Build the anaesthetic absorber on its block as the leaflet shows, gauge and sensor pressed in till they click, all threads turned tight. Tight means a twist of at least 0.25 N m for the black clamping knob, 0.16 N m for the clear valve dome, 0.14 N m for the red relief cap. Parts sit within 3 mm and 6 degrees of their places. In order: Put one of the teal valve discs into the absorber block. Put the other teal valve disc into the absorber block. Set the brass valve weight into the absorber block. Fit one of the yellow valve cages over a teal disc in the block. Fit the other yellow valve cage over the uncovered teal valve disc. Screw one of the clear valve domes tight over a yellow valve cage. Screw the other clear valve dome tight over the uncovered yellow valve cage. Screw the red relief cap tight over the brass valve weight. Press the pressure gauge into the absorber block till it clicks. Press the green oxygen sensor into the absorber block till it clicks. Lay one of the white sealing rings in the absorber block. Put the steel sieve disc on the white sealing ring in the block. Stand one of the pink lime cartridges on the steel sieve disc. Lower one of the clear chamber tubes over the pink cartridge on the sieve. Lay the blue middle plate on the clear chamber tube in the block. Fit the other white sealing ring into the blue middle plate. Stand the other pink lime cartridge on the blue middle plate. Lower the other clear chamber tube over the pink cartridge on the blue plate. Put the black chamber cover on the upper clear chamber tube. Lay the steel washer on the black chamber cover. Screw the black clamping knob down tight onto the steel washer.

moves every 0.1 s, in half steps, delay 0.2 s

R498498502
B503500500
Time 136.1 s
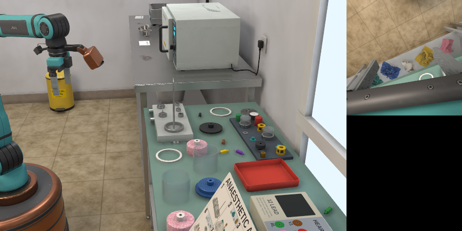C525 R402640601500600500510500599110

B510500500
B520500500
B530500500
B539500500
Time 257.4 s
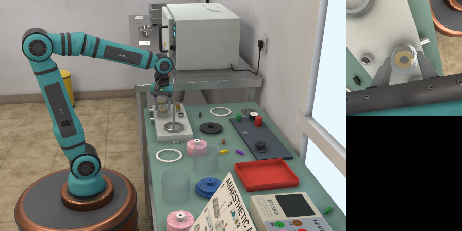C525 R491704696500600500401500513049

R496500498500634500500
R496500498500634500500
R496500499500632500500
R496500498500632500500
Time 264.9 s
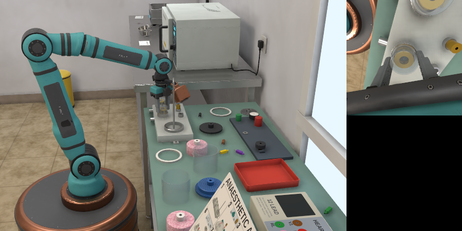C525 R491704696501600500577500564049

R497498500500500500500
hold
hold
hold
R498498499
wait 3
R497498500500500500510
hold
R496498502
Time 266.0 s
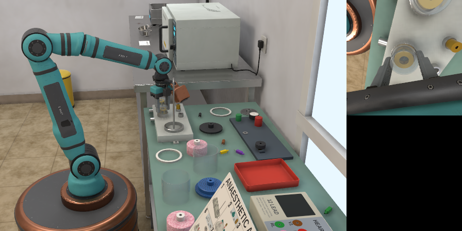C525 R491704696501600500577500564049

R496498502
hold
hold
R497498500500496500500
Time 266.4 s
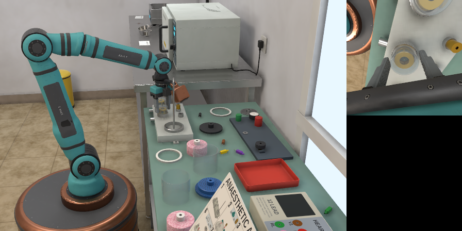C525 R491704696500600500577500564059

R497498500500462500500
R498498499500420500500
R499498499500386500500
R500498500500372500500
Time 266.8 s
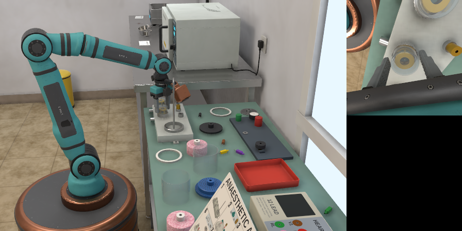C525 R491704696500600500573500568059

R498498501500368500500
R498498501500368500500
R498498500500368500500
R498498500500368500500
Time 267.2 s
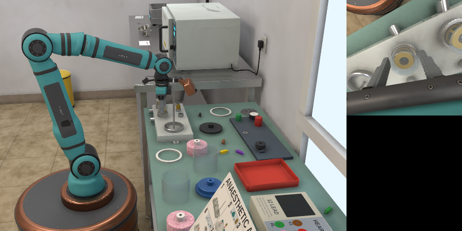C525 R491704696500600500508500600059

R498498499502368501500
R498498499502368501500
R499498499500368500500
R498498501500368500500
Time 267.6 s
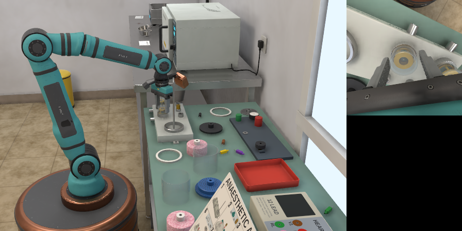C525 R491704696500600500432500574059

R498498501500368500500
R498498500500368502500
R498498498500368502500
R498498500500370500500
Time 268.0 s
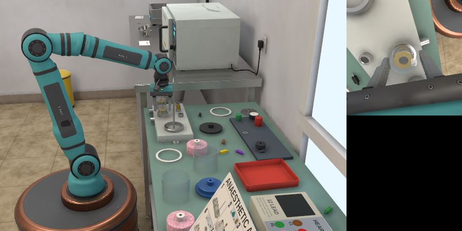C525 R491704696500600500400500490059

R498498499500404500500
R498498499500448500500
hold
hold
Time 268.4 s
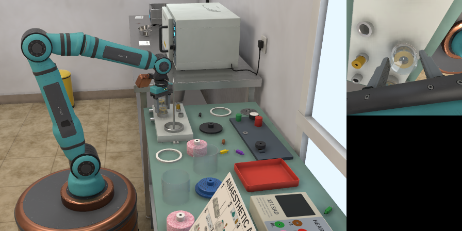C525 R491704696500600500430500428059

R499498501
hold
hold
R497498500500500500488
hold
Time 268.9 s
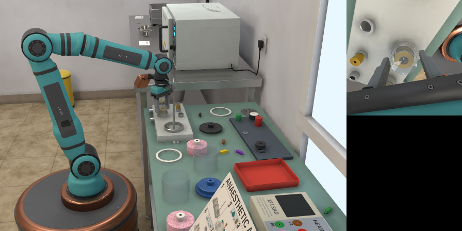C525 R491704696500600500433500426059

hold
hold
R499498499500518500500
R499498499500560500497
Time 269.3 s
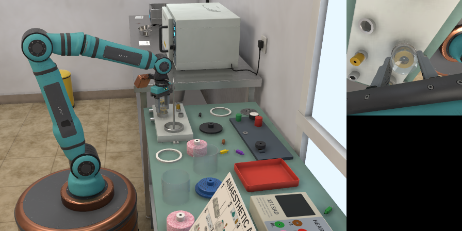C525 R491704696500600500433500426049

R499498499500600500500
R498498499500624500500
R498498499500632500500
R497498497500634500500
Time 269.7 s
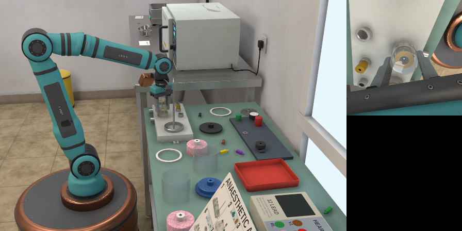C525 R491704696500600500419500441049

R496498497500634500500
R496498498500634500500
R495498497500634500500
R496498497500632500500
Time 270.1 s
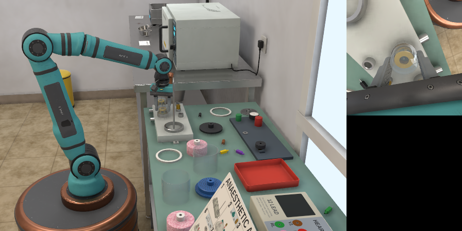C525 R491704696500600500404500527049

R496498498500632500500
R494498498500634500500
R494498499500634500500
R494498500500634500500
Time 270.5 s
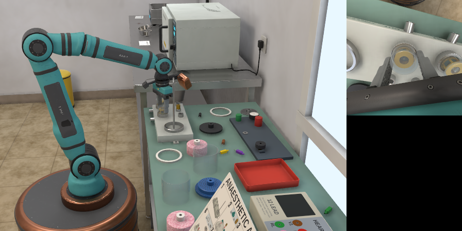C525 R491704696500600500454500589049

R494498500500632500500
R494498501500634500500
R494498500501616502500
R494498501501574502500
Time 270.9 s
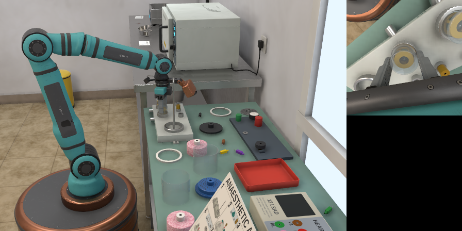C525 R491704696501600500534500594049

R494498503501534501500
hold
hold
hold
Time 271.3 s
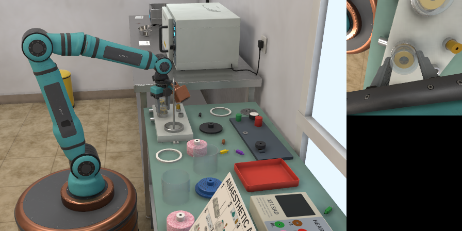C525 R491704696500600500576500565049

R497498500500500500500
hold
hold
hold
R498498499
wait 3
R497498500500500500509
R496498502
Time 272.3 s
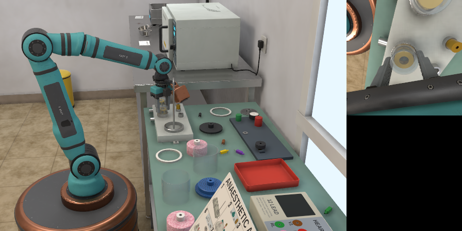C525 R491704696500600500577500564049

R495498503
hold
hold
hold
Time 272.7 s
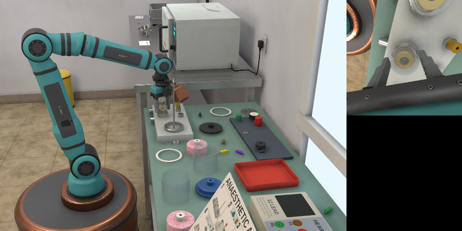C525 R491704696500600500577500564058

R498498499502494501500
R498498499500458500500
R498498499500416500500
R499498501500384500500
R498498501500370500500
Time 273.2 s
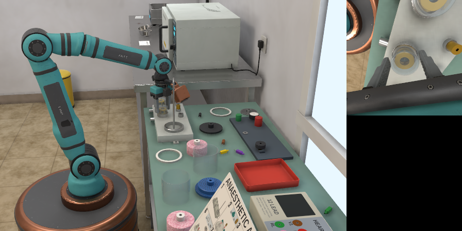C525 R491704696500600500575500566058

R498498501500368500500
R498498499500368500500
R498498500502368500500
R498498500502368500500
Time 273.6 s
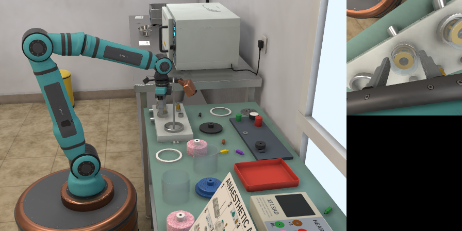C525 R491704696500600500516500599058

R498498499502368501500
R498498499500368500500
R499498499500368500500
R498498501500368500500
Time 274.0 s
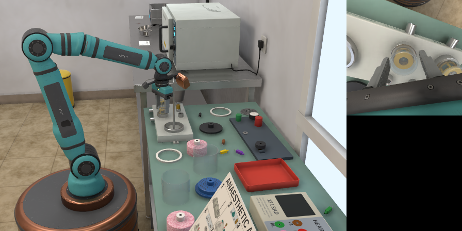C525 R491704696500600500438500579058

R498498501500368500500
R498498500500368500500
R498498500500368502500
R498498500500372502500
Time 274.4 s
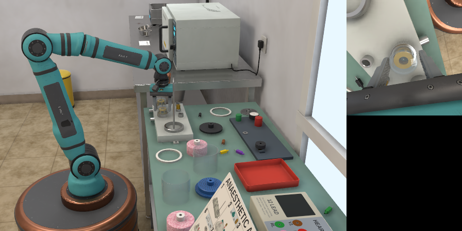C525 R491704696500600500400500509058

R498498499499408502500
hold
R499498499500486500500
hold
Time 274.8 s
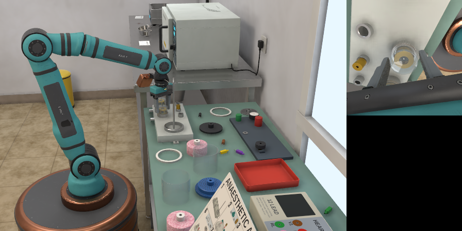C525 R491704696500600500424500435058

hold
R499498501500502500488
hold
hold
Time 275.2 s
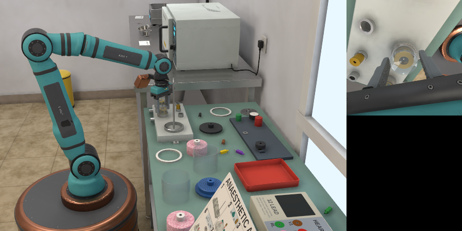C525 R491704696500600500433500426058

hold
R497498500500504500500
R497498500500540500500
R497498500500584500500
R499498499500618500500
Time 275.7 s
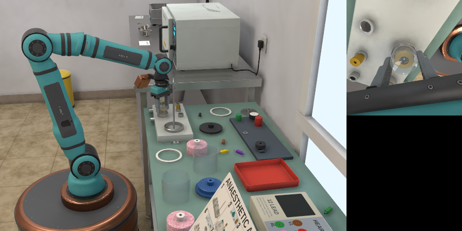C525 R491704696500600500432500427049

R498498499500632500500
R498500499500634500500
R496500499500634500500
R496500498500634500500
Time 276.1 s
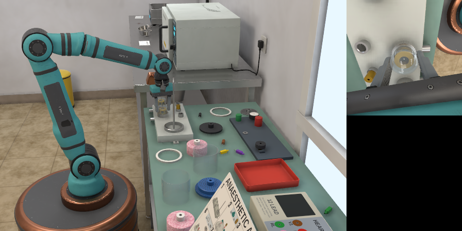C525 R491704696500600500405500468049

R496500499500634500500
R495500498500634500500
R496500498500634500500
R496500499500634500500
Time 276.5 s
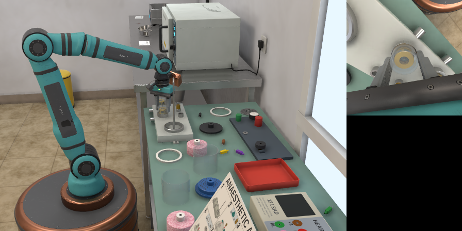C525 R491704696500600500418500557049

R494500499500632500500
R494500500500632500500
R494500499500634500500
R494500500500634500500
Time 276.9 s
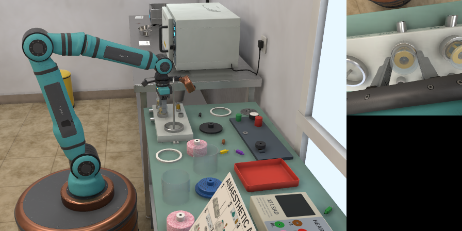C525 R491704696500600500485500599049

R494500502500628500500
R494498501500592500500
R494498502500548500500
hold
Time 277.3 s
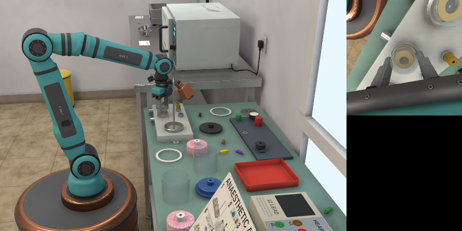C525 R491704696500600500554500584049

hold
hold
R497498500500500500500
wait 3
R498498499
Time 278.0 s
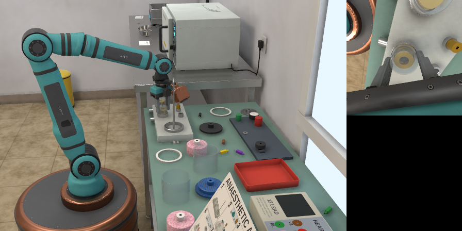C525 R491704696500600500577500564049

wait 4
R497498500500500500509
R496498502
R495498503
hold
hold
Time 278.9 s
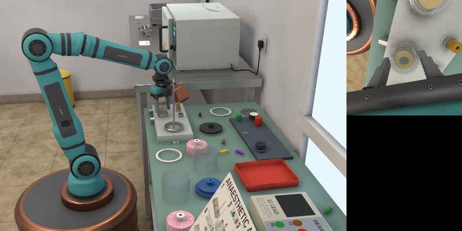C525 R491704696500600500577500564058

hold
R498498499502476501500
R498498499500432500500
R499498499500392500500
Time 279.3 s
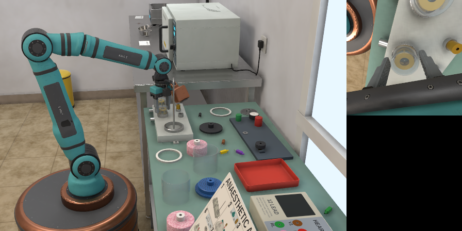C525 R491704696500600500577500564058

R499498501500372500500
R498498501500368500500
R498500501500366500500
R498498500502366500500
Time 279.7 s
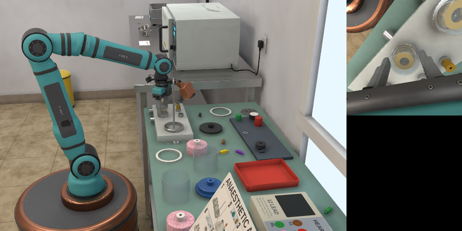C525 R491704696500600500533500594058

R498498500502366500500
R498498499502368501500
R498498499500368500500
R498498499500368500500
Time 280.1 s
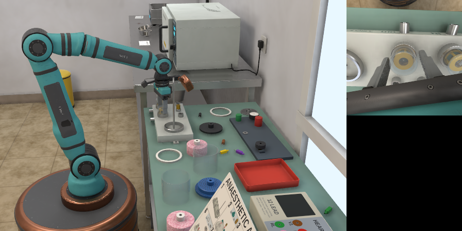C525 R491704696500600500453500588058

R497498500500368500500
R498498501500366500500
R498498501500366500500
R498498500500366502500
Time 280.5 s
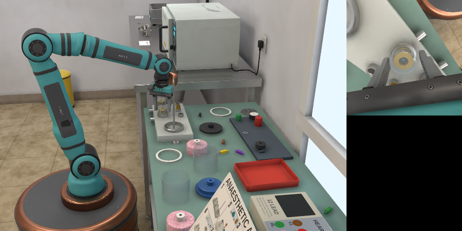C525 R491704696500600500403500525058

R498498498500368502500
R498498499499368502500
R498498499500368500500
R499498501500392500500
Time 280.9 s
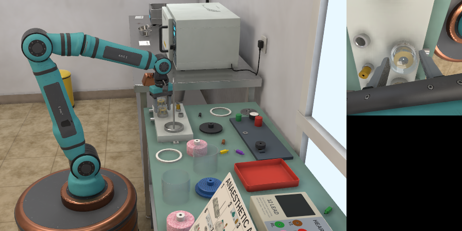C525 R491704696500600500416500446058

R500498500500436500500
hold
hold
R497498499500500500500
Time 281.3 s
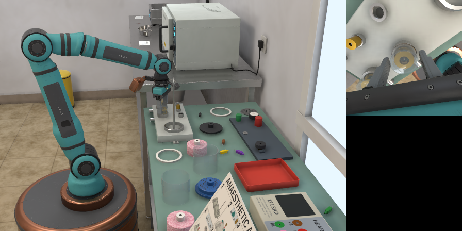C525 R491704696500600500468500405058

hold
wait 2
R498498501500500500488
hold
hold
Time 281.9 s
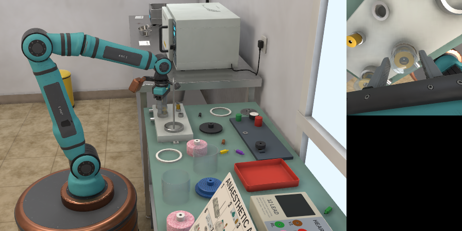C525 R491704696500600500470500405058

hold
R498498501500524500500
R498498501500566500500
R498498501500604500500
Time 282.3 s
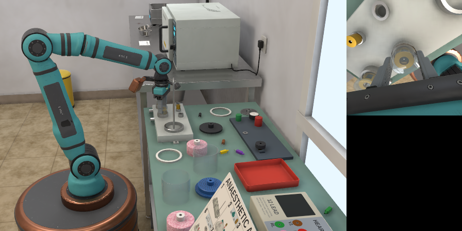C525 R491704696500600500470500405049

R498498501500622500500
R497498500500628500500
R499498499500628500500
R498498499500628500500
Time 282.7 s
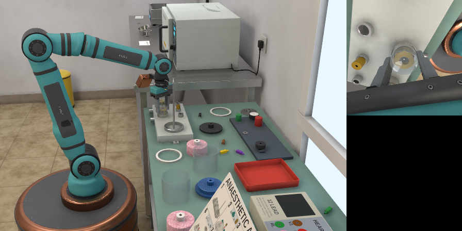C525 R491705696500600500420500440049

R498498499500628500500
R496498499500628500500
R496498498500628500500
R496498499500628500500
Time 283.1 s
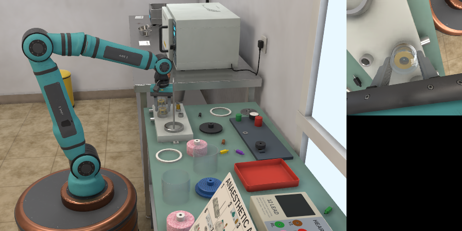C525 R491705696500600500401500515049

R495498498500628500500
R494498499500622500500
R496498499500612500500
R494498499500596500500
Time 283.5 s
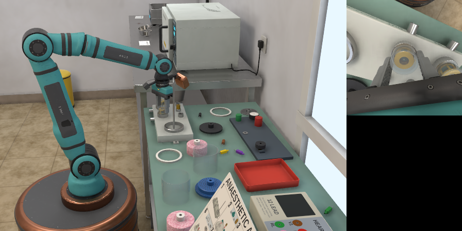C525 R491705696500600500433500575049

R494498500500580500500
R494498501500570500500
R494498499500566500500
R494498500500566500500
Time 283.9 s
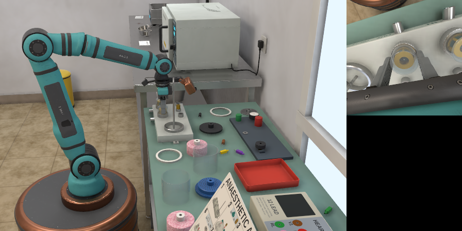C525 R491705696500600500495500600049

R496498500500566500500
R496498501500554500500
R498498501500534500507
hold
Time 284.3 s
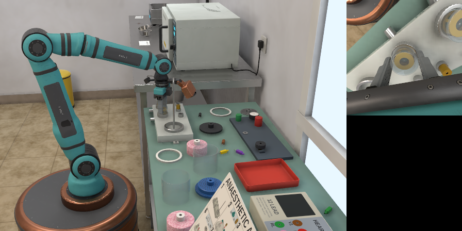C525 R491705696500600500534500594049

hold
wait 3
R498498501500500500512
hold
hold
